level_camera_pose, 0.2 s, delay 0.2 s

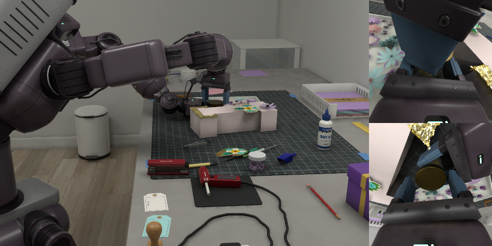R 116 427 1587, 0 100 0, -89 0 46, 75. L 109 472 1588, 99 15 -8, -8 -1 -100, 60. Camera 514, 0 31 95, 100 1 0
R529607647500600500411500546075 L527618647599515492492499400060

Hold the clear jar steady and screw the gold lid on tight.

R529608647500600500400500493075 L527618647599515492492499400050
